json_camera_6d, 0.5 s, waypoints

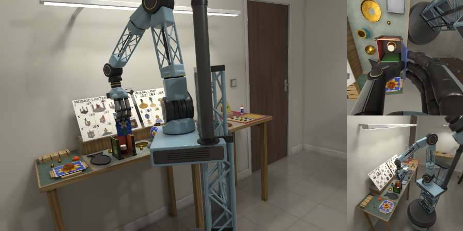R -302 10 1346, 17 98 9, 54 -2 -84, 0, tips 0 -11 176, 30 10 178, 0 10 178, -30 10 178. Base. Camera 502, -9 -98 -20
{"arm": {"position": [-0.302, 0.010, 1.346], "rotation": [0.825, -0.186, 0.534, 0.540, -0.019, -0.841], "gripper": 0.000, "thumb": [0.000, -0.011, 0.176], "index": [0.030, 0.010, 0.178], "middle": [0.000, 0.010, 0.178], "ring": [-0.030, 0.010, 0.178]}, "base": [0.000, 0.000, 0.000]}

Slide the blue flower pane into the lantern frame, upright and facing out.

{"arm": {"position": [-0.297, 0.084, 1.363], "rotation": [0.826, -0.173, 0.536, 0.541, -0.025, -0.841], "gripper": 0.000, "thumb": [0.000, 0.012, 0.163], "index": [0.030, -0.002, 0.172], "middle": [0.000, -0.002, 0.173], "ring": [-0.030, -0.003, 0.172]}, "base": [0.000, 0.000, 0.000]}
